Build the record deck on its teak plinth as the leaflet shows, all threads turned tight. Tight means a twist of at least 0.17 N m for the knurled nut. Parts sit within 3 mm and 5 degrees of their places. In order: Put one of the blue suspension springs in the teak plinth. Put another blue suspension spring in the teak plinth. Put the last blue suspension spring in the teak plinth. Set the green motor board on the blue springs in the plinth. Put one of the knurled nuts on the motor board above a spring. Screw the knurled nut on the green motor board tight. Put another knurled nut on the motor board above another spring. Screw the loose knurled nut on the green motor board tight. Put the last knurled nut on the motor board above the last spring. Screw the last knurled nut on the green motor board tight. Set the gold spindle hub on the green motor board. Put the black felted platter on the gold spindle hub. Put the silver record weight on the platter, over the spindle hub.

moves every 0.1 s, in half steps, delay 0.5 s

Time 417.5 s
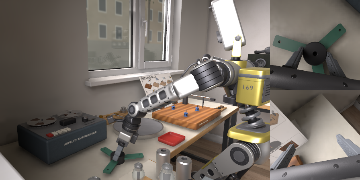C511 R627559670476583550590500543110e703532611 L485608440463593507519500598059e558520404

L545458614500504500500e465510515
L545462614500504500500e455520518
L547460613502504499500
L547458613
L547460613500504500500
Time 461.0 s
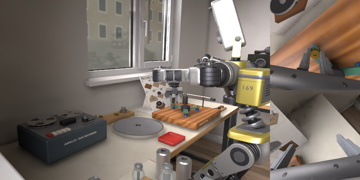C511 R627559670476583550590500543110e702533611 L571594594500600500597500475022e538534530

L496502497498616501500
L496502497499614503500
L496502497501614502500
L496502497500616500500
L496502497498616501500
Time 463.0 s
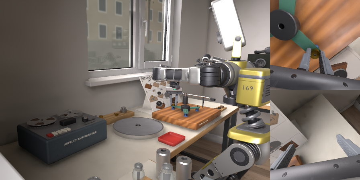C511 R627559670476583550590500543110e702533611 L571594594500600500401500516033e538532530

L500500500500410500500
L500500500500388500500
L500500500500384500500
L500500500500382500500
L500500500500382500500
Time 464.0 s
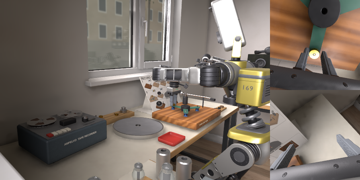C511 R627559670476583550590500543110e702533611 L571595593500600500449500414032e538533530

L500500500500382500500
L500500500500384500500
L500500500500384500500
L500500500500382500500
L500500500500382500500
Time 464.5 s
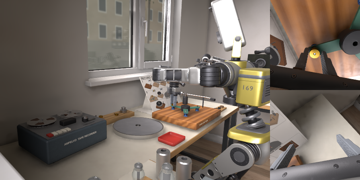C511 R627559670476583550590500543110e702533611 L571595593500600500551500414032e538534530

L500500500501384502500
L500500500501384502500
L500500500500384500500
L500500500499382498500
L500500500500382500500
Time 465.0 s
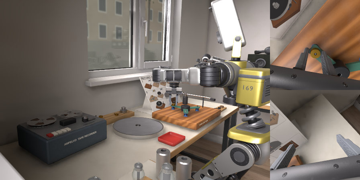C511 R627559670476583550590500543110e702533611 L571594594500600500600500503032e538535530

L500500500500390500482
L503500501500432500500
L500500500500474500500
hold
L499500498500508500500
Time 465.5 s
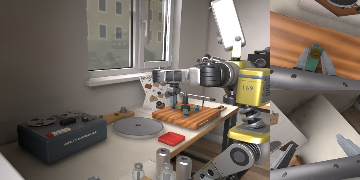C511 R627559670476583550590500543110e702533611 L571594593500600500536500593032e538536530

L499500498500548500500
L499500498500592500500
L499500498500614500500
L499500498500620500500
L499500498500620500500
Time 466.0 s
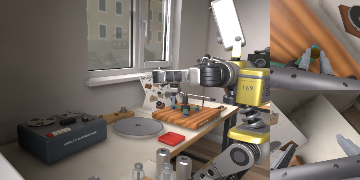C511 R627559670476583550590500543110e702533611 L571594594500600500517500599022e538536530

L499500498501620502500
L499502498501620502500
L498502496498620501500
L498502496498620501500
L498502496498620501500
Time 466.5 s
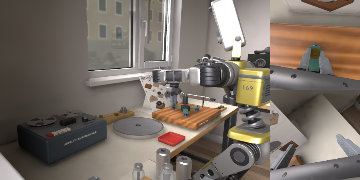C511 R627559670476583550590500543110e702533611 L571594594500600500594500533022e538535530

L499502498499620503500
L499502498501618502500
L499502498500618500500
L499502498498620501500
L499502498498620501500
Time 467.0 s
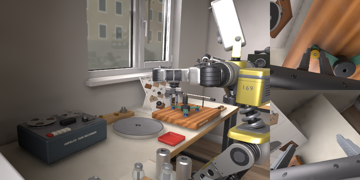C511 R627559670476583550590500543110e702533611 L571595594500600500581500441022e538534530

L499502498498618501500
L498502496500618500500
L499502498500618500500
L499502498498618501500
L499502498499610503500
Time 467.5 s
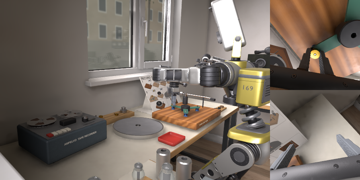C511 R627559670476583550590500543110e702533611 L571595594500600500486500401022e538533530

L499502498501572502500
L497500499500528500500
hold
hold
L497500499500500500511
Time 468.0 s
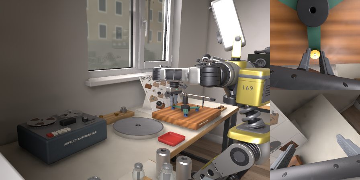C511 R627559670476583550590500543110e702533611 L571595594500600500407500463024e538533530

hold
hold
hold
L503496501
L501476497501496502500
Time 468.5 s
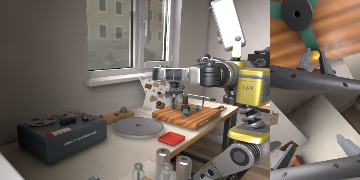C511 R627559670476583550590500543110e702533611 L571595594500600500403500474034e538533530

L500456491501488502500
L494464474502466504500
L487484460504442504500
L464498464507430505500
L444500477509428505500
L434500484509428505500
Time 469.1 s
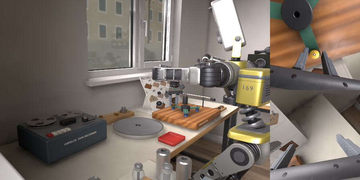C511 R627559670476583550590500543110e702533611 L571591593499600501404500472035e537530529

L432500484509430505500
L432500484511430504500
L430500485513428503500
L432498484513428503500
L433500486514430502500
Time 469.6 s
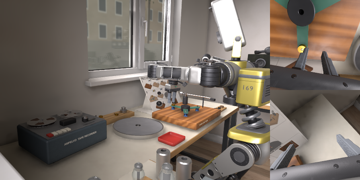C511 R627559670476583550590500543110e702533611 L562588585494600505433499426035e528528520

L433500486516430501500
L432500484516430501500
L432498484518430500500
L433500486520430499500
L433500486519430497500
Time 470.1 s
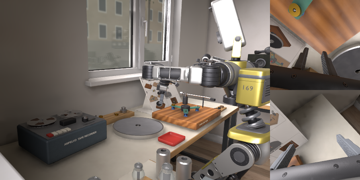C511 R627559670476583550590500543110e702533611 L544588581486599509492508401035e521528510

L433500486521432497500
L433500486521432497500
L431502487523432497500
L432504489523432497500e492502475
L431504492524432495500
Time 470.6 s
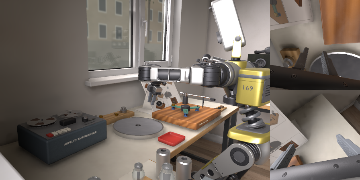C511 R627559670476583550590500543110e702533611 L526588577479597514553523418035e516530500

L432502493526434494500
L431504492526434494500
L431506492528434493500
L432506493528434493500
L432506493530434492500
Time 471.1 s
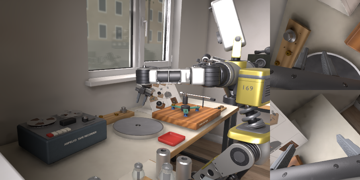C511 R627559670476583550590500543110e702533611 L508588574472594518590532471035e514532492

L431504496531436491500
L432506493531436491500
L435508494531438491500
L446518495525450492500
L461524497520464495500
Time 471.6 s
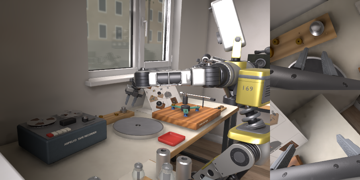C511 R627559670476583550590500543110e702533611 L489590572466591523590525536035e513535488

L480518501510482497500
hold
L501500502500500500500
hold
L500504500
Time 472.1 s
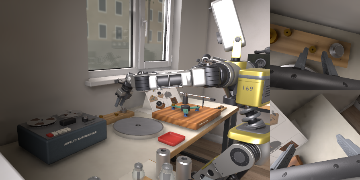C511 R627559670476583550590500543110e702533611 L473593571460588526559503580035e513540487

L500524500
L501544502
L500552500
L500546500
L500528500
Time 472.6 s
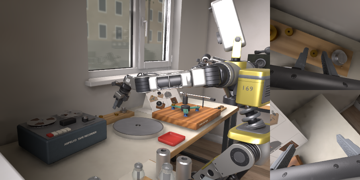C511 R627559670476583550590500543110e702533611 L471594571459587527555500583035e513540487

hold
hold
L500498500500500500479
hold
L500500500
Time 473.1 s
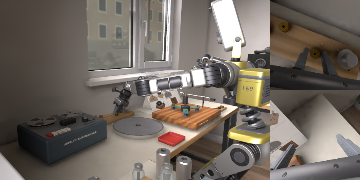C511 R627559670476583550590500543110e702533611 L471605571460587527555500583035e515545488

hold
hold
hold
L505470502500502500500
L516438501500506500500
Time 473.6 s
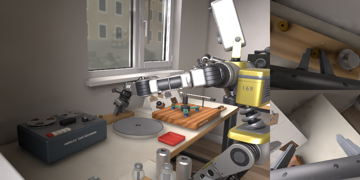C511 R627559670476583550590500543110e702533611 L471605571459587527555500583024e515545488

L545416505496514497500e490456480
L573414504494524496500e490458480
L597422508494530496500e493466481
L611440508495532494500
L623464510495532494500
L630486510496532496500
L632498510496532497500
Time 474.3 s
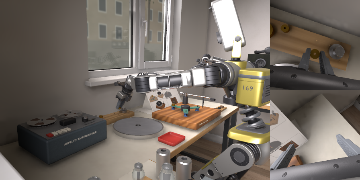C511 R627559670476583550590500543110e702533611 L480590572463588529563501577024e513537485

L632500510496532497500
L632502510498532496500
L632502510500532496500e509502536
L632502510501532497500e511500544
L632500510501532497500
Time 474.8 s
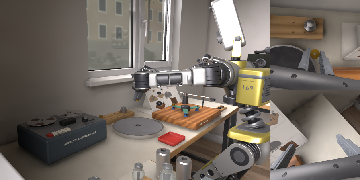C511 R627559670476583550590500543110e702533611 L512581574475591535583501556024e512535484

L632500510501530497500
L631498511502530499500
L631500509504532500500
L631500509504532500500
L631502509504530500500
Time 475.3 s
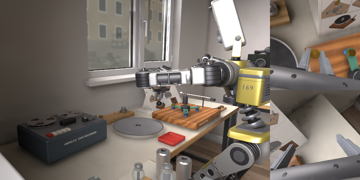C511 R627559670476583550590500543110e702533611 L548581577488591540596500529024e515536495

L631506511506530499500e550504574
L628516510506530499500
L616526509506528499500
L589532505506522499500
L555530504504514500500
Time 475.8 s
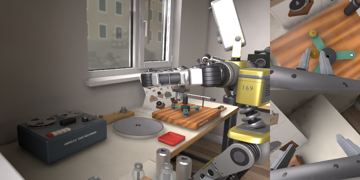C511 R627559670476583550590500543110e702533611 L583581579500590544600500501024e524538514

L526518503503508501500
hold
L500500500
hold
L501500502
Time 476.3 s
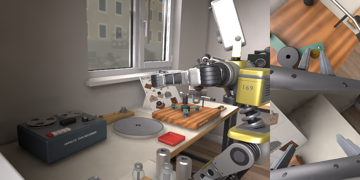C511 R627559670476583550590500543110e702532611 L610588581510587547598500479024e537542528

L503502510
L503504521
L504506522
L504506518
L502508508
L499512503
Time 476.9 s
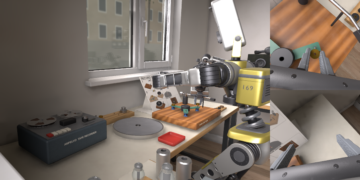C511 R627559670476583550590500543110e702532611 L611589582510587548598501478024e538543529

L500514500
L500512500500500500510
L500508500500500500508
L498502501498492501500
L498502501485458501500
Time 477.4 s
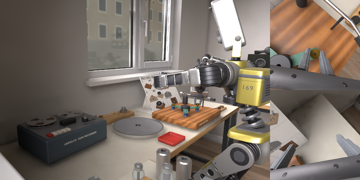C511 R627559670476583550590500543110e702532611 L611591586510587548598501478024e540544530

L498502501472422498500
L499502498463402494500
L498502496459398489500
L500502496462400481500e547502523
L503504496468400476500e524496513
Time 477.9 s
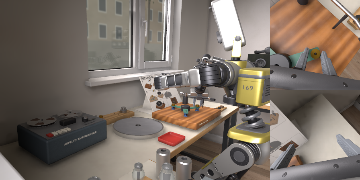C511 R627559670476583550590500543110e702532611 L611593586501591543600500498032e543545532

L502502499480398477500e505488506
L502502499488396481500
L500500500497392490500
L500500500500396496482
L500500500500432500500
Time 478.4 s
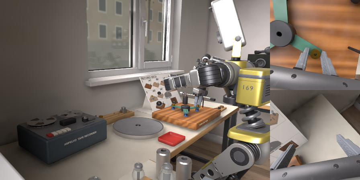C511 R627559670476583550590500543110e702533611 L611593586493599507568500573032e557547539

L498500501500474500500
L500500500
hold
L500502500
L500504500500508500500
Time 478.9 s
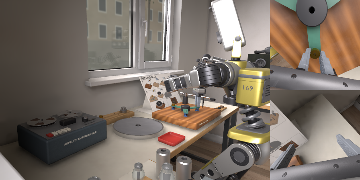C511 R627559670476583550590500543110e702533611 L611594585500600500488500599023e557549539

L500504500500550500500
L500504500500594500500
L500504500500618500500
L500504500500622500500
L500504500500622500500
L500504500500624500500
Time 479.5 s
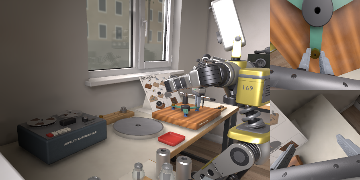C511 R627559670476583550590500543110e702533611 L611594585500600500492500600022e557548539

L499504498500624500500
L499504498500624500500
L499504498500622500500
L499504498500622500500
L497504499500624500500
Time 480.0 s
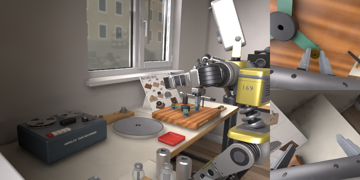C511 R627559670476583550590500543110e702533611 L611594586500600500583500556022e556543540

L497504499500624500500
L497502499500624500500
L497502499501624502500
L497502499501622502500
L497502499498622501500
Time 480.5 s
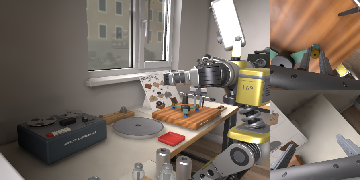C511 R627559670476583550590500543110e702533611 L612594586500600500587500451022e555539540

L497502499499624503500e500496500
L497502499501624502500
L498502501500622500500
L498502501500620500500
L498502501500622500500
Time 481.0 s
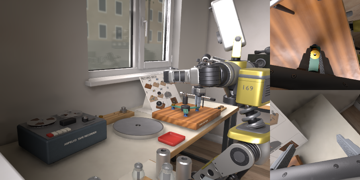C511 R627559670476583550590500543110e702533611 L612594585500600500494500400022e555536540

L498502501500622500500
L498502501500622500500
L498502501500614500500
L498502501500572500500
hold
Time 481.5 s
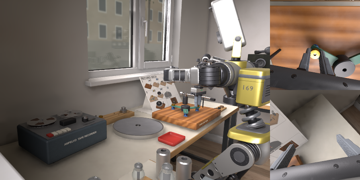C511 R627559670476583550590500543110e702533611 L612594585500600500408500461022e555535541

L498502501500504500500
hold
hold
L498502501500500500510
hold
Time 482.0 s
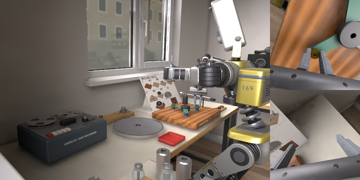C511 R627559670476583550590500543110e702533611 L611594585500600500411500546022e555533541

hold
L502500499500498500500
L502500499500490500500
L502500499500452500500
L500498500500412500500
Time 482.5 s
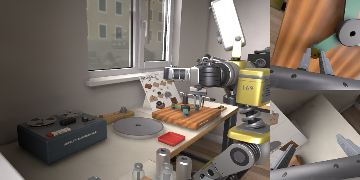C511 R627559670476583550590500543110e702533611 L611594585500600500412500547033e555533541

L500498500500390500500
L500498500500386500500e499512498
L500500500500384500500
L500500500500384500500
L500498500500384500500
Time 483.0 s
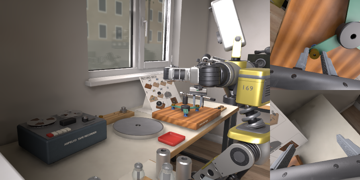C511 R627559670476583550590500543110e702533611 L611594585500600500403500525032e555534541

L500500500500384500500
L500500500500384500500
L500500500500386500500
L500500500500386500500
L500500500500384500500
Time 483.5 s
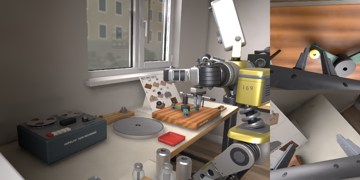C511 R627559670476583550590500543110e702533611 L611594585500600500438500422032e555536540

L500500500500384500500e502514499
L500500500500384500500
L500500500500384500500
L500500500500386500500
L500500500500386500500
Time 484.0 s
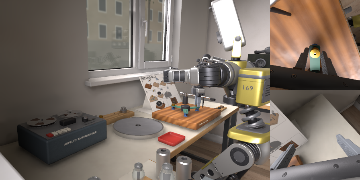C511 R627559670476583550590500543110e702533611 L611594585500600500528500404032e555537540

L500500500501384502500
L500500500500384500500e506520499
L502500499500384500500
L500502500500384500500
L500502500500386500500
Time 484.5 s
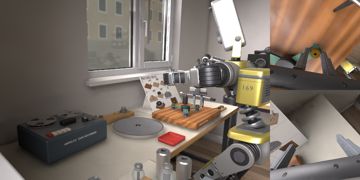C511 R627559670476583550590500543110e702533611 L611594585500600500597500477032e555540540

L500500500500386500500
L500500500500384500500
L500500500500384500500
L500500500500392500482
L500500500500432500500
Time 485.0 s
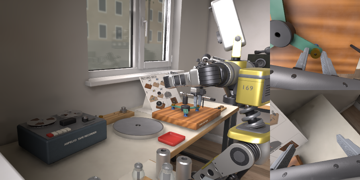C511 R627559670476583550590500543110e702532611 L611594585500600500568500574032e556545539

L500500500500474500500
hold
L500500500500508500500
L500500500500548500500
L500500500500590500500
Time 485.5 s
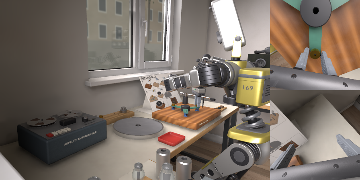C511 R627559670476583550590500543110e702532611 L611594585500600500475500597023e557548539

L500500500500612500500
L500500500500614500500
L499500498500614500500
L499500498500616500500
L499500498500616500500
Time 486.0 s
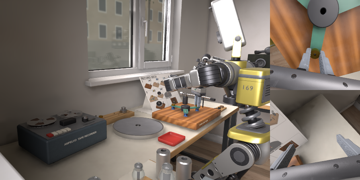C511 R627559670476583550590500543110e702532611 L611594585500600500493500600022e556547539

L499500498500616500500e502492504
L499500498501616502500
L499500498500616500500
L499500498498616501500
L499500498499616503500
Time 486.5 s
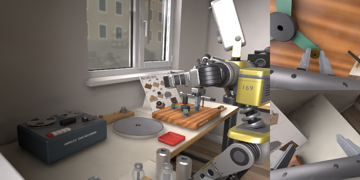C511 R627559670476583550590500543110e702532611 L611594586500600500583500556022e555542540

L499500498500616500500
L497500499500616500500
L497500499501614502500
L497500499501614502500
L497500499500616500500
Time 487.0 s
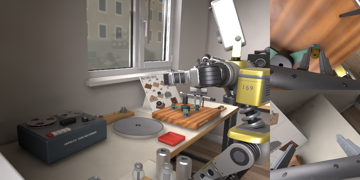C511 R627559670476583550590500543110e702532611 L612594586500600500589500455022e555539540

L497500499500616500500
L497500499501616502500
L497500499501616502500e500500500
L497500499500616500500
L497500499500616500500
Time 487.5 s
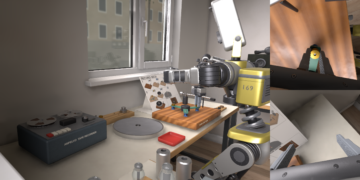C511 R627559670476583550590500543110e702532611 L612594585500600500505500400022e555536540

L498500501501614502500
L498500501501614502500
L498500501500616500500
L498500501500608500500
L498500501500568500500
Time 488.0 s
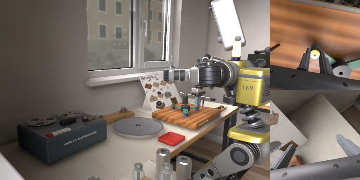C511 R627559670476583550590500543110e702532611 L612594585500600500415500447022e555535540

L498500501500526500500
hold
hold
L500500500500500500510
hold
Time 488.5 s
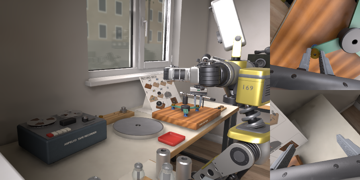C511 R627559670476583550590500543110e702532611 L611594585500600500409500542022e555533541

L500500500500492500500
L500500500500452500500
L500500500500410500500
L500500500500390500500
L500500500500386500500
